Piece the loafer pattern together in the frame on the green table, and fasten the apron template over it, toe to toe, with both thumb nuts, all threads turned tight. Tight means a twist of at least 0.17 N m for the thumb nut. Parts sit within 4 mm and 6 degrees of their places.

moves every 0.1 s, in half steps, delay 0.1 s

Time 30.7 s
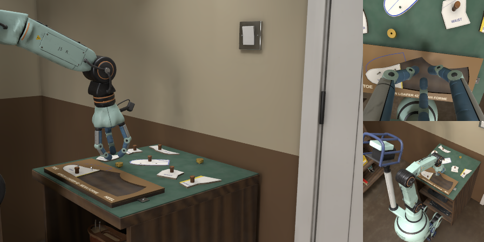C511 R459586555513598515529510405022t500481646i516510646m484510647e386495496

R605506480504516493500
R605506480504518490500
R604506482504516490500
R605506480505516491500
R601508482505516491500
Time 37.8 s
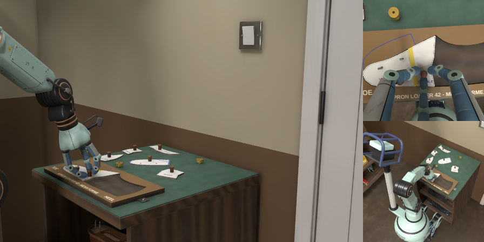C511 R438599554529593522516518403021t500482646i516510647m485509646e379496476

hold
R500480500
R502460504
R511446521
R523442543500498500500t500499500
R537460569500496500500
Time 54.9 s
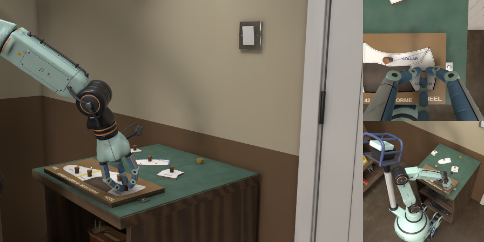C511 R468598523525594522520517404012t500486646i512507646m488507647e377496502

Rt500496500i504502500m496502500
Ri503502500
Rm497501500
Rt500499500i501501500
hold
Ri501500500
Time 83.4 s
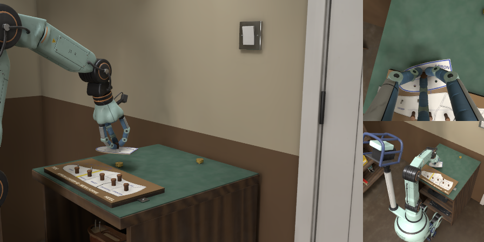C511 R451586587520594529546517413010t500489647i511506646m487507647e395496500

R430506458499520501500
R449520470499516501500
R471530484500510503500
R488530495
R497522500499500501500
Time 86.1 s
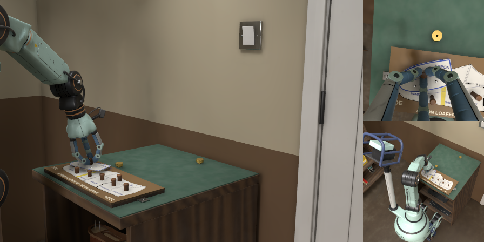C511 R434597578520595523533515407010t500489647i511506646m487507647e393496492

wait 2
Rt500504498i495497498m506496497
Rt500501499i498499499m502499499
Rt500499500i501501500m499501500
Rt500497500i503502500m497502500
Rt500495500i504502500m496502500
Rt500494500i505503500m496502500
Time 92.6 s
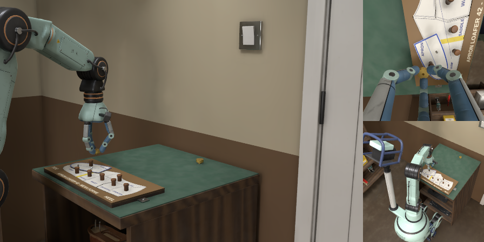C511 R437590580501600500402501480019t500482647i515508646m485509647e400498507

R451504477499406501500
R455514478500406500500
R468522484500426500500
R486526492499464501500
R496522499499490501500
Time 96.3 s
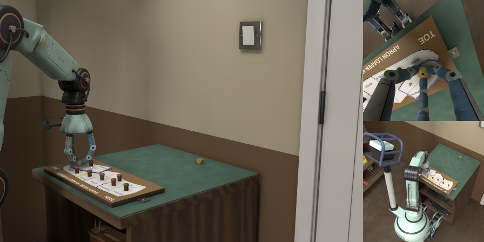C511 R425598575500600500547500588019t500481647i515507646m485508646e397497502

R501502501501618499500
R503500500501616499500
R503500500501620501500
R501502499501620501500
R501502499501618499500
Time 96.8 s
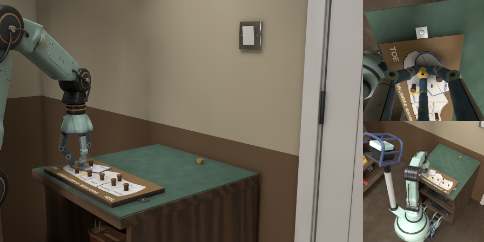C511 R425598575500600500600500496019t500481647i514507646m485508647e397497502

R500502500500618500500
R500500500500618500500
R500502500500618500500
R499502499500620500500
R499500499500610500500
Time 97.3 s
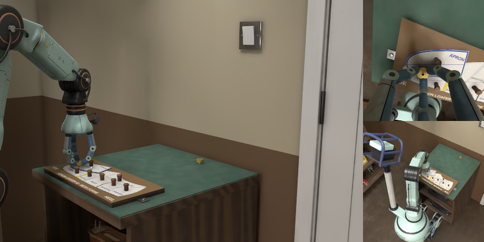C511 R425598575500600500540500408019t500482647i514508646m485509647e397497501

R500502500500570500500
R500502500
Ri489495495m510492495
hold
Rt500508497i492496496m508494496
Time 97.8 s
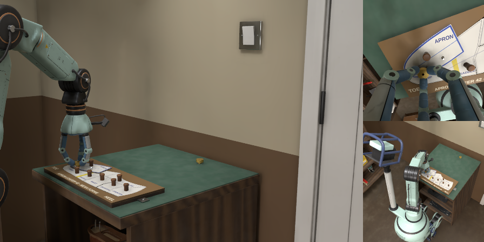C511 R425598575500600500489500401019t500482647i514508646m485509647e397497501

R500498500t500503499i497498499m503498499
R500496500500492500500t500499500i501500500m499501500
R499494501500450500500t500497500i503501500m498502500
R499492501499406499500t500495500i504502500m497502500
R500494503499386499500t500496500
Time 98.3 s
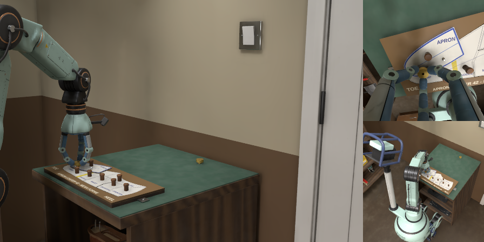C511 R425597575500600500505500400023t500480647i516509647m483510647e397497501

R499498501500384500500t500498500i503501500m498501500
R500500500500382500500i502501500
R500500500500382500500
R500500500499382501500
R500500500499382501500
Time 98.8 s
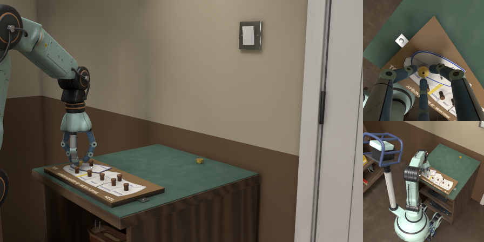C511 R425596575501600500591499459030t500476647i520511647m480511647e397497501

R500500500500382500500
R500500500500382500500
R500500500500382500500
R500500500500380500500
R500500500499380499500
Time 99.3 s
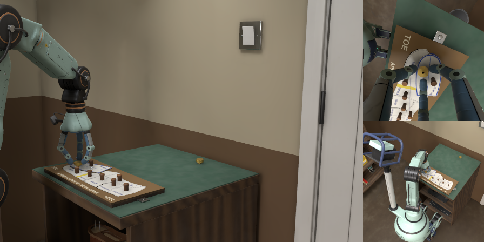C511 R425596575500600500569500573030t500476647i520511647m480511647e397497501

R500500500499384499500
R500500500500382500500
R501500499500382500500
R500500500499382499500
R500500500499384499500
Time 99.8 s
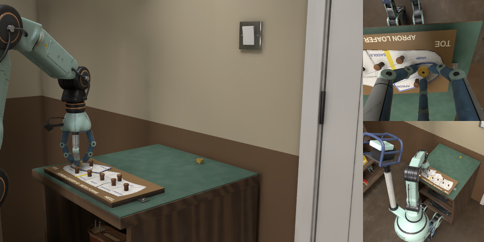C511 R425596575500600500475500597030t500476647i520511647m480511647e397497501

R500500500500382500500
R500500500499380501500
R500500500499380499500
R500500500500382500500
R500500500500382500500
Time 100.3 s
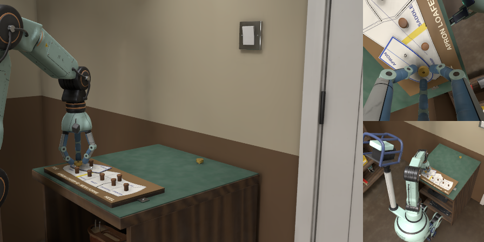C511 R425596575501600500402501521030t500476647i520511647m480511647e397497501

R500502500500384500500
R500506500499380499500
R500510500500390500500
R500508500500432500500
R500502500500476500500
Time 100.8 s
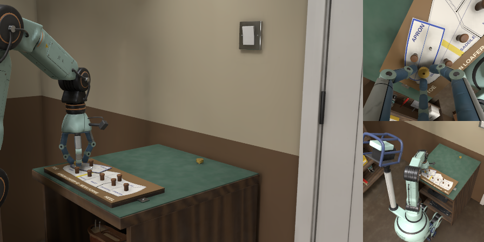C511 R425598575500600500442500419030t500476647i520511647m480511647e397497502

hold
hold
Rt500506500i495498500m505497500
hold
Rt500506500i495497500m506497500
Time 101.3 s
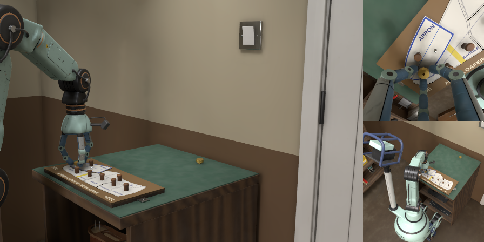C511 R425598575500600500446500416023t500481647i517510647m483510647e397497502

Rt500506499i495497499m503498499
Rt500503499i497498499m504498498
Rt500506497i492496496m508495495
Rt500509495i488493493m513493493
hold
R500500500500508500500m512493494
R500500500500550500500
R500498500501596499500
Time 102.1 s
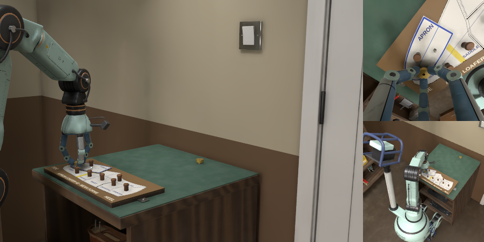C511 R425598575500600500440500420019t500483646i515509646m485509647e397497502

R500498500501614499500
R500500500500618500500
R500500500501618501500
R500498500501620501500
R500498500500620500500
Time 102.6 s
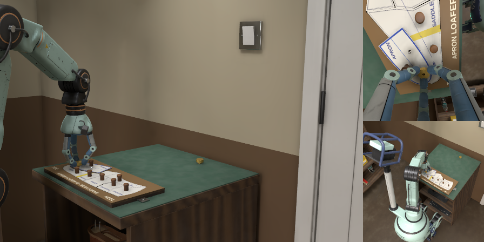C511 R425598575500600501404500526019t500483646i516508646m485509647e397497501

R500500500500618500500i488495494m511492494
R500500500500618500500
R500498500501620501500
R500498500501618501500
R500500500500620500500
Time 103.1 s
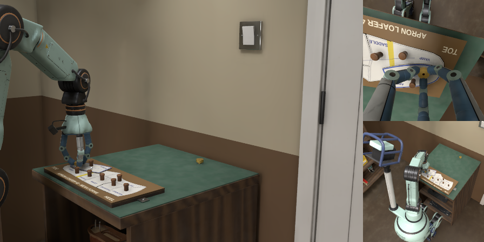C511 R425598575500600500471500596019t500483647i516508646m485508647e397497501

R499500501500620500500
R499498501500618500500
R500500500501618501500
R501500501501618501500
R500498500500618500500
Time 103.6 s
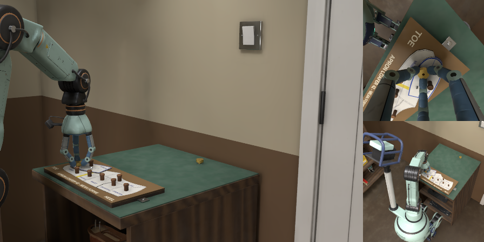C511 R425598575500600500573500568019t500482647i515508646m485508647e397497502

R500498500500620500500
R500500500501618499500
R500500500501620499500
R500498503501620501500
R501498501501616501500
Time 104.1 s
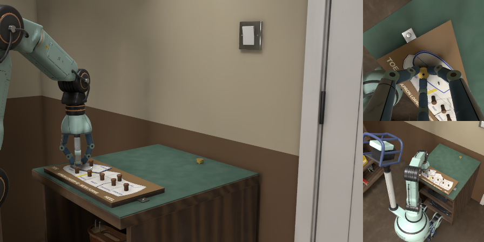C511 R425598575501600500593499463019t500483646i515509646m485508647e397497502

R500500500500618500500
R500500500500620500500
R501500501500620500500
R500498500500610500500
R500498500501570499500
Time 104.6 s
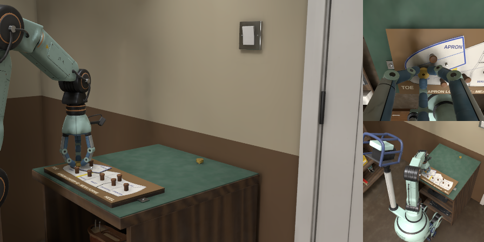C511 R425598575500600500509500400019t500483646i515509646m485508647e397497502

hold
R500498500500504500500
hold
Rt500507497i492496496m509495495
R501496501t500502499i497499499m503498499
R501494501500492500500t500499500i501501500m499501500
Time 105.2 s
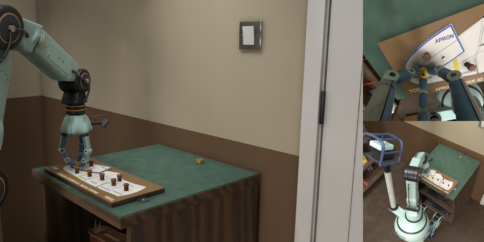C511 R425598575500600500488500401019t500483646i515509646m484508647e397497502

R500492500500450500500t500497500i503501500m498501500
R500490500500406500500t500495500i504502500m497502500
R500494500499384499500
R500498500499382499500t500498500i502501500m497502500
R500500500500380500500m499501499
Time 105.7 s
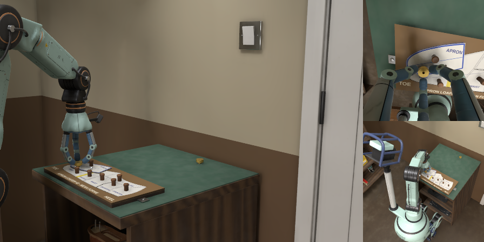C511 R425596575501600500545500411028t500478647i519511647m481510647e397497501

R500500500500382500500
R500502500500382500500
R500502500499382501500
R500500500499382501500
R500500500500382500500
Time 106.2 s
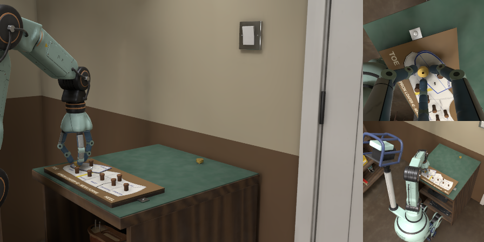C511 R425596575500600500600500502030t500477647i520511646m480511646e397497501

R500500500500382500500
R500500500499380499500
R500500500499380499500
R500500500500382500500
R500500500500384500500
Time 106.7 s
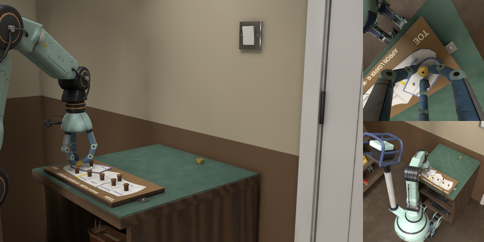C511 R425596575501600500541500591030t500477647i520511646m480511646e397497501

R500500500500384500500
R500500500500382500500
R500500500499382499500
R500500500499382499500
R500500500500382500500
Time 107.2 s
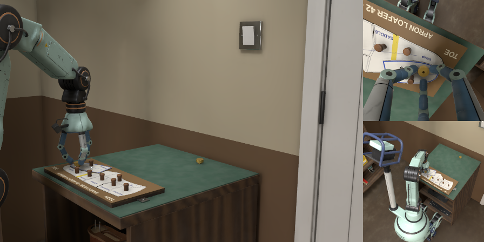C511 R425596575501600500436500577030t500477647i520511646m480511646e397497501

R500500500500382500500
R500500500499380499500
R500500500499382499500
R500500500500382500500
R500504500500380500500
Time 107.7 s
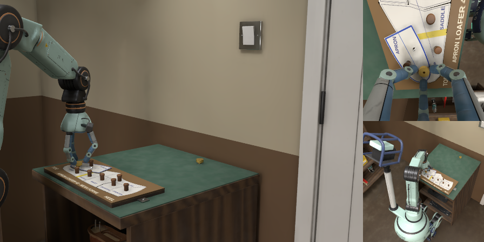C511 R425596575501600500403501476030t500477647i520511646m480511646e397497501

R500510500500388500500
R500508500500432500500
R500502500500476500500
R500500500
hold
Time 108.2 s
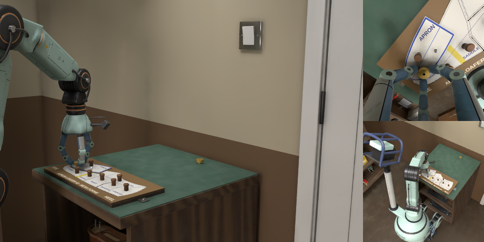C511 R425598575500600500446500416030t500477647i520511646m480511646e397497502

Rt500505500i496498500m504498500
hold
Rt500505500i496498500m504498500
Rt500505500i496497500m504498500
Rt500501500i499499500m501499500
Rt500503498i495497497m505497497
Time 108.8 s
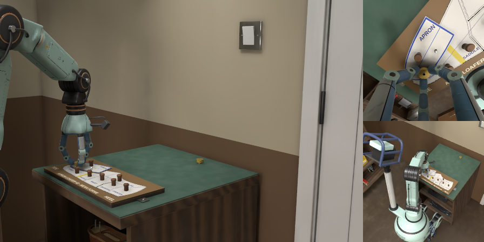C511 R425598575500600500446500416020t500483647i516509647m484509646e397497502

Rt500507496i491494495m509495495
Rt500509496i489493494m511494494
R500500500500508500500
R500500500500550500500
R500500500500594500500
R500500500500614500500i489495494
R500500500500620500500
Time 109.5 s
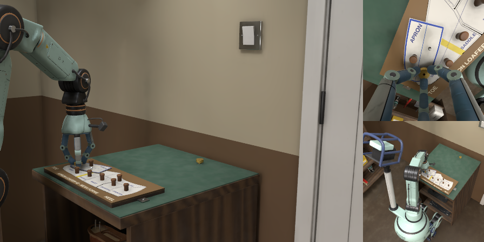C511 R425598575500600500420500440019t500484646i516508646m485510646e397497502

R500500500500618500500
R499500501500618500500
R499498501500618500500i488496495m508493496
R499498501501618501500
R499500501501618501500
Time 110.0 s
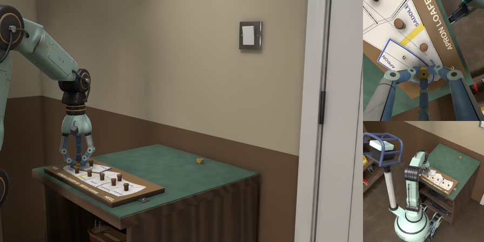C511 R425598575501600500412501547019t500483646i516508646m485509646e397497502

R499500501500618500500
R500500503500620500500
R500500503501618499500
R501500501501620499500
R501500501501620501500
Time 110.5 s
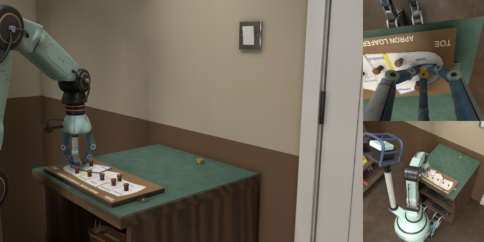C511 R425598575501600500503500600019t500483647i515508646m485508646e397497502

R501500501501620501500
R500500503501620501500
R500500503501618499500
R501500501501616499500
R501500501500620500500
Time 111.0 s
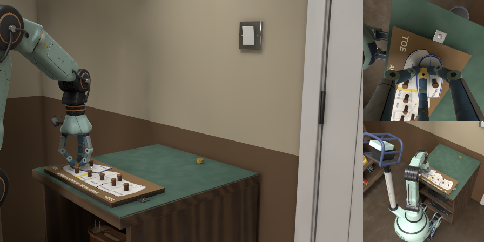C511 R425598575500600500591500541019t500483647i515509646m484508646e397497502

R501500501501620501500
R501500501501620499500t500509496i491496496m510495495
R500500500501620499500
R500500500500616500500
R503500500501618501500
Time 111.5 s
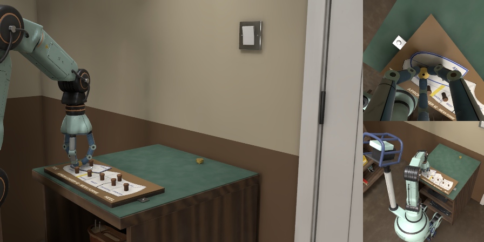C511 R425598575501600500576499435019t500484646i515509646m484509646e397497502

R503500500500620500500
R500500500500612500500
R500500500500568500500
hold
R500500500500504500500
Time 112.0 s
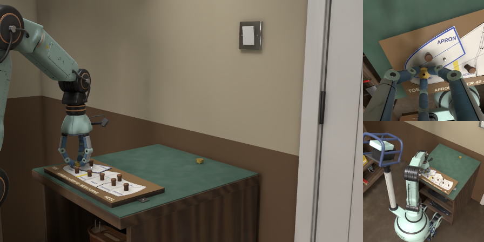C511 R425598575500600500490500400019t500484646i515509646m484509646e397497502

hold
hold
R500496500t500506497i492496496m507495496
R500494500500492500500t500502499i497499499m503498499
R500492500500450500500t500499500i501501500m499501500
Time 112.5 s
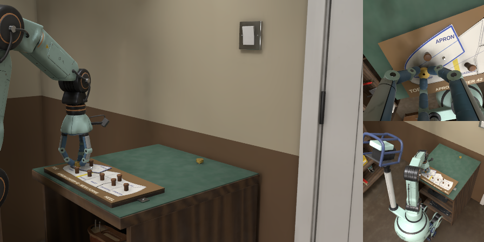C511 R425598575500600500489500401019t500484646i515509646m484509646e397497502

R500490497500406500500t500497500i503501500m497502500
R500494497500386500500t500496500i504501500m497503500
R500498500500380500500t500496500i503501500m498501500
R500500500500380500500t500497500
R500500500500380500500t500498500
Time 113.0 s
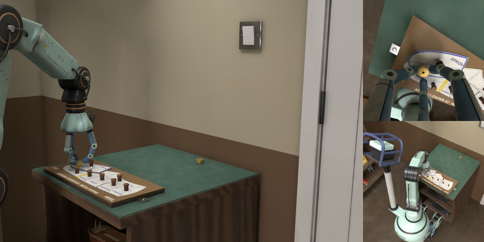C511 R425596575500600500572500431028t500479647i519511647m481511647e397497501

R500500500500382500500m499500500
R500500500500380500500
R500500500499382499500
R500500500499384499500
R500500500500380500500
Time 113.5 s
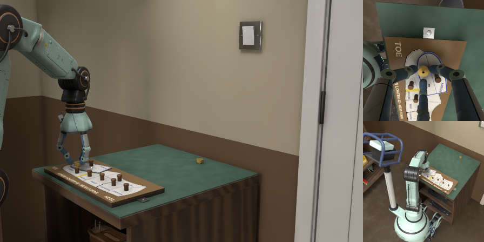C511 R425596575501600500594499535030t500477647i519511647m480511647e397497501

R500500500499380501500
R500500500500382500500
R500502500500382500500
R500500500499384499500
R500500500499382499500
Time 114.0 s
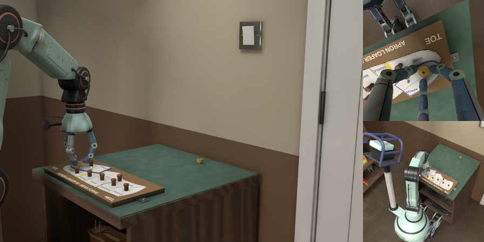C511 R425597575500600500509500600030t500477647i519511647m480511647e397497501

R500500500500380500500
R500500500500380500500
R500500500499382499500
R500500500499382499500
R500500500500382500500
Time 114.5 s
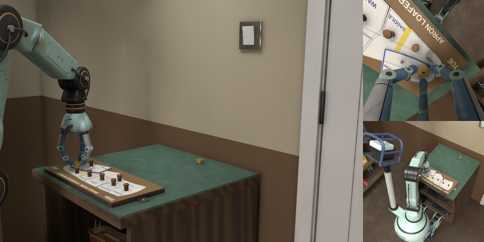C511 R425597575501600500414501551030t500477647i519511647m480511647e397497501

R500500500500382500500
R500500500499380499500
R500500500499382499500
R500506500500380500500
R500510500500388500500
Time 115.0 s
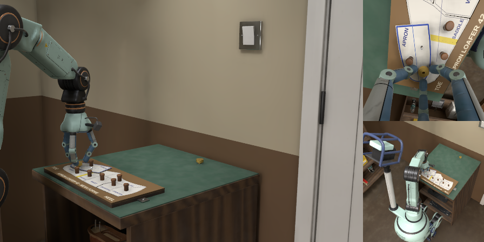C511 R425597575501600500416501445030t500477647i519511647m480511647e397497501

R500508500500430500500
R500502500500478500500
R500500500
R500500500500500500500
hold
Rt500505500i496497500m505498500
hold
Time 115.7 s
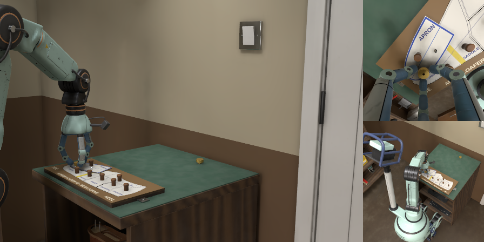C511 R425598575500600500446500416028t500478647i519511647m481511647e397497501

Rt500505500i496497500m505498500
Rt500505500i495498500m505497500
Rt500502499i497498498m503498498
Rt500505497i493496496m507496496
Rt500508495i489494493m511494493
Ri489494494
R500500500500508500500
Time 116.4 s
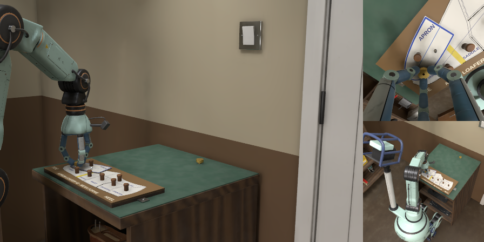C511 R425598575500600500446500416019t500483646i515509646m485509646e397497501

R500498500500550500500i490494495
R500498500500594500500m510494495
R500498500500614500500
R500498500500618500500
R500500500500618500500
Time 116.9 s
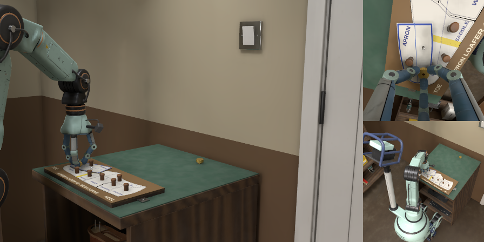C511 R425598575500600500404500471019t500483646i516508646m485509646e397497502

R500500500500618500500
R500498500500618500500
R500498500500618500500
R500498500501618499500
R500498500501618499500
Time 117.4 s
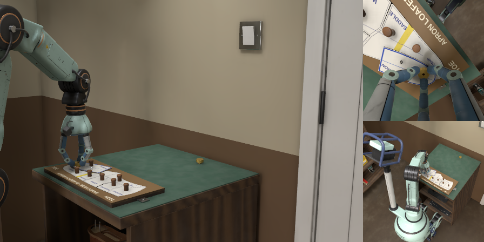C511 R425598575500600500424501565019t500483646i516508646m485509646e397497502

R500498500501620501500i489496495m509492495
R501500501501618501500
R500500500500618500500
R500498500500620500500
R500500500501620501500
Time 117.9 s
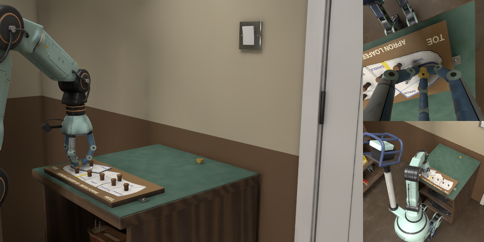C511 R425598575501600500525500597019t500482646i516508646m486510646e397497502

R500500500501618501500
R500498500500618500500
R500500500500618500500
R500500500500620500500
R500498500500618500500
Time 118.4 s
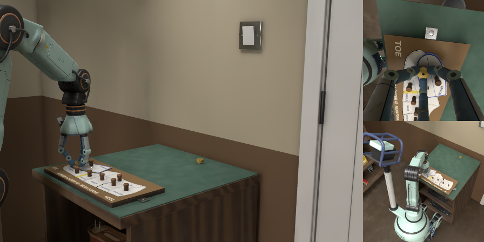C511 R425598575500600500598500519019t500482646i515508646m485508646e397497502

R500498500500620500500
R500498500501618499500
R500500500501618499500
R500500500500618500500
R500500500501618501500
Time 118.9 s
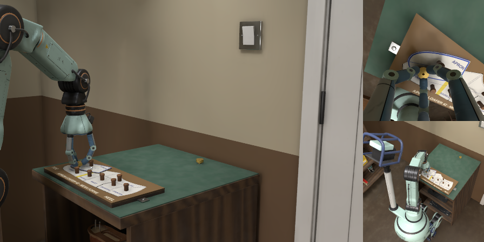C511 R425598575501600500560499420019t500482646i516506646m485509646e397497502

R500498500501610501500
R500498500500568500500
R500500500500526500500
hold
hold
